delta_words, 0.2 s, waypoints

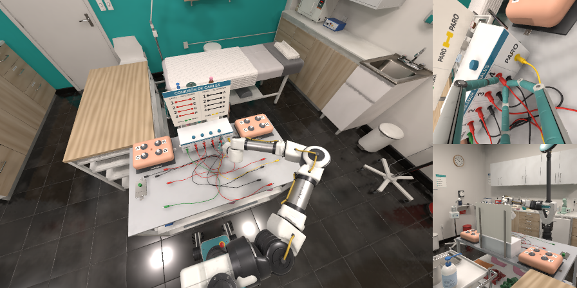R 37 894 596, -24 65 72, 21 76 -62, 16, tips 0 -22 199, 7 7 200, -8 7 201. Base. Camera 973, 0 84 55, 100 0 0

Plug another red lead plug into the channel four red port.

R left 1 up 3 away 6 tipaway 0 close 14t500500500i492497497m509497497 B500500500
